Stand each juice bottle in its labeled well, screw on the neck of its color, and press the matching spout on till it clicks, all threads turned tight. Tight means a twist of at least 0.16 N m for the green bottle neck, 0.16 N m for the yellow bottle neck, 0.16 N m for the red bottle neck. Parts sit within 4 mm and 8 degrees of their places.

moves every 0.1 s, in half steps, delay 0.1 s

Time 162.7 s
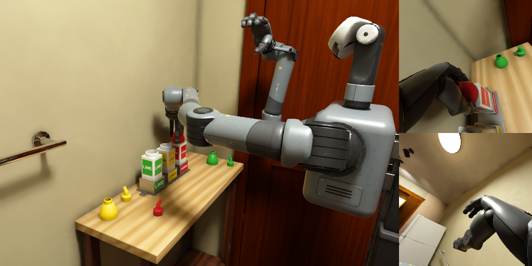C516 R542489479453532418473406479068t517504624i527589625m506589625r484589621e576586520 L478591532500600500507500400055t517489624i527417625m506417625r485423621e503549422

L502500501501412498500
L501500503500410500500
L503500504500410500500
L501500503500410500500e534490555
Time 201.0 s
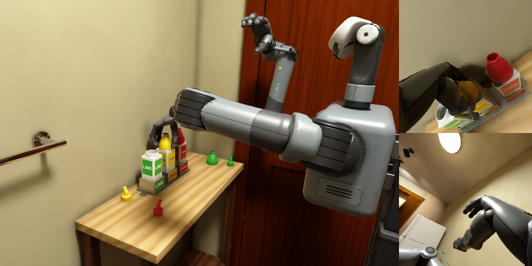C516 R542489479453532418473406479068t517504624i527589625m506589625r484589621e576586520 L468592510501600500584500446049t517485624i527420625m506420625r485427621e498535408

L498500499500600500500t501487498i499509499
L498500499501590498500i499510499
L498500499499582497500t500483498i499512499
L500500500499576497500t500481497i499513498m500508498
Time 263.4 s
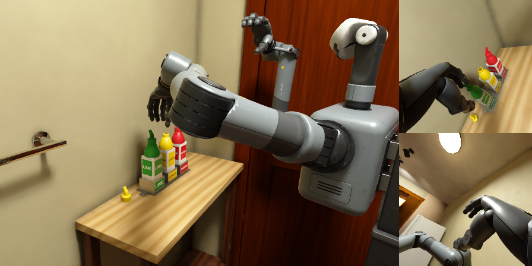C516 R543489479453532418474406479068t517504624i527589625m506589625r484589621e586585519 L472558474496600506553507416044t516483624i526423625m506423625r485424621e501525364

L479506434502470501500
L433528456502470501500
L411550483501468503500
L409566503501468503500
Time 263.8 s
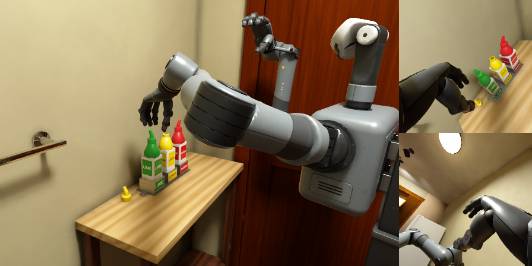C516 R543489478453532418474406479068t517504624i527589625m506589625r484589621e586585519 L465561461493599507572510431043t517483624i526423625m506423625r485423621e508525353

L421576511503470504500
L431584510503470504500e469522536
L442592510503468504500e470522538
L450598509502468505500
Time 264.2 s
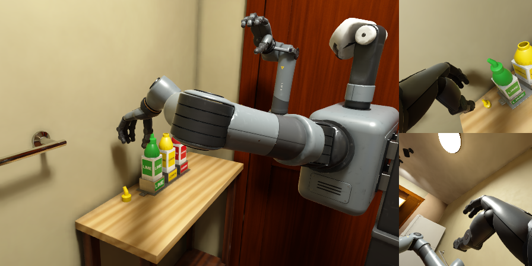C516 R542489479453532418474406479068t517504624i527589625m506589625r484589621e586585519 L449577464490599506586512450043t517483624i526423625m506423625r485423621e502529360

L461604508502468505500
L474606506502470505500
L484600505503472504500
L492586502503476504500
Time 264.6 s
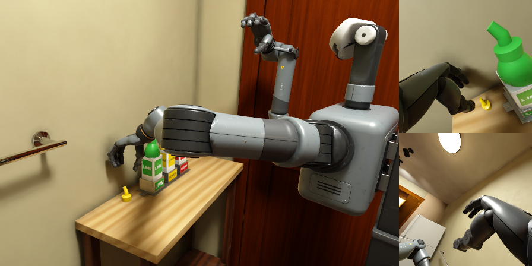C516 R542489479453532418473406479068t517504624i527589625m506589625r484589621e586585519 L441600465486599504595515471043t517483624i526423625m506423625r485423621e496537368

L496566503503484504500
L499544502501490503500
L500522500
hold
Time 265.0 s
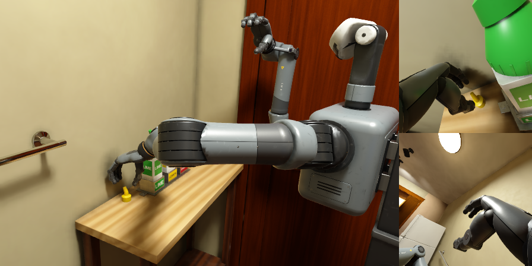C516 R542489479453532418473406479068t517504624i527589625m506589625r484589621e586585519 L440613466484599504597517482043t517483624i526423625m506423625r485423621e493545374

L501498498
hold
L500506500t500501500m500499500r500499500
L500524500e498504504
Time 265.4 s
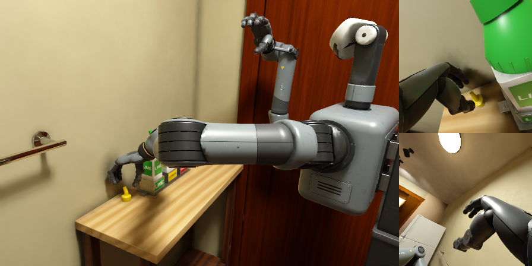C516 R542489479453532418474406479068t517504624i527589625m506589625r484589621e586585519 L440612465483599504597517482043t517483624i526423625m506423625r485423621e493545374

L501540498501500498500e497510510
L500548500
L500548500
L501540498
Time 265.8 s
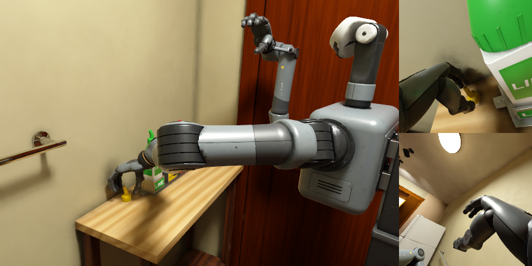C516 R542489479453532418474406479068t517504624i527589625m506589625r484589621e586585519 L440621465484599504597516482045t517484624i526423625m506422625r485423621e492547375

L502528501
hold
L500502500
hold
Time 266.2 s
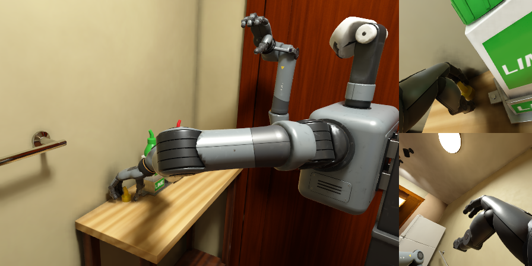C516 R542489479453532418474406479068t517504624i527589625m506589625r484589621e586585519 L440626465484599504597516482045t517484624i526423625m506422625r485423621e492551376

hold
L500500500499500502500t500495500i500505500m500505500r500504500
L499500502t500490500i499510500m500510500r501510500
Lt500488500i499512500m500512500r501512500
Lt500498500i500501500m500501500r501507500
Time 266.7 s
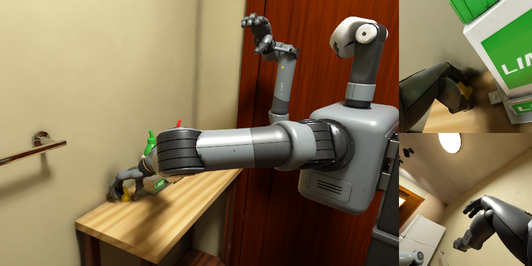C516 R542489479453532418474406479068t517504624i527589625m506589625r484589621e586585519 L440626466483599504597517482031t517477624i526430625m506429625r485429621e492551376

Lt501489497i499507498m500502499r500505500
L500494500500502500500t503474491i499515495m500506497
L500470500500506500500t505462484i498523492m500512496
L503440499502510501500i498523491
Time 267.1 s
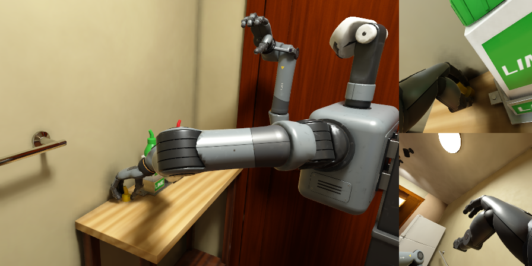C516 R542489479453532418474406479068t517504624i527589625m506589625r484589621e586585519 L440625466484599504597517481024t516472623i525432625m506431624r486436621e492551376

L505412498501518503500t506463483i498526490m500514495r500502500
L510396499501528503500i498527490m500515495e519446460
L513390500501532503500e524446456
L520392502501530503500t508462482e526450462
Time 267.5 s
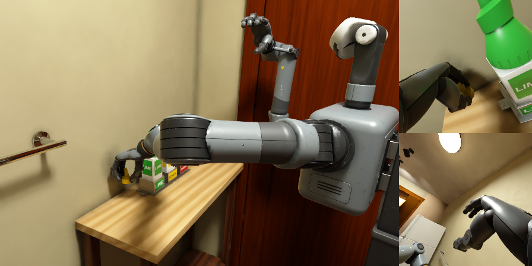C516 R542489479453532418474406479068t517504624i527589625m506589625r484589621e586585519 L442603466482598508591519463023t514472623i525433624m506431625r486438621e496539367

L525394504501530503500t508464484i498524491m500514495
L533396507501530503500t508466486i498523492m500513495
L543400510502530501500t508468487i498522492
L551404514501532503500t507470488i498521493m500512496
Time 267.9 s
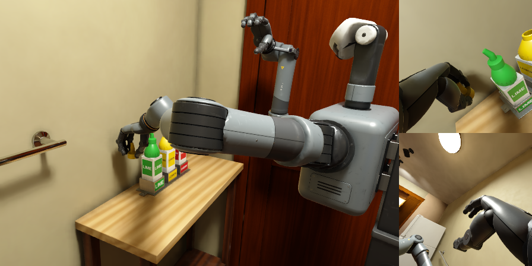C516 R542489479453532418474406479068t517504624i527589625m506589625r484589621e586585519 L449580467483598513580522444023t516472623i525433625m506432624r486438621e501531359

L562414520501532503500t506471489i498520493m500511496
L569426528499530502500t505472490i498519494
L573442546499530502500m500510497
L573460563501530503500t505472490
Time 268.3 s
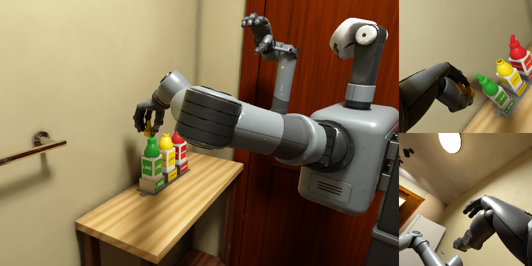C516 R542489479453532418474406479068t517504624i527589625m506589625r484589621e586585519 L461565472484597517566523429024t516472623i525433625m506432624r486438621e504527357

L560482583502532501500t505473490e474494547
L539498596502532501500e465498568
L512512602501530503500e461506579
L490522602501530503500t505472490
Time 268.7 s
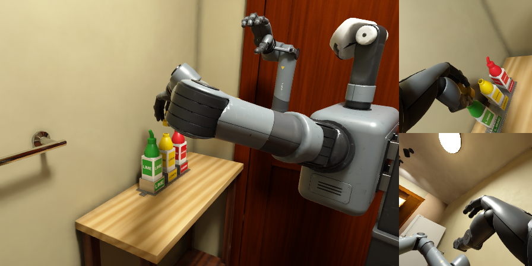C516 R543489479453532418474406479068t517504624i527589625m506589625r484589621e586585519 L473562490487597521547525415024t517472623i525433625m506432625r486438621e499526367

L478534586503528504500
L475544566503524504500
L482546538502516501500
L490544515502508501500
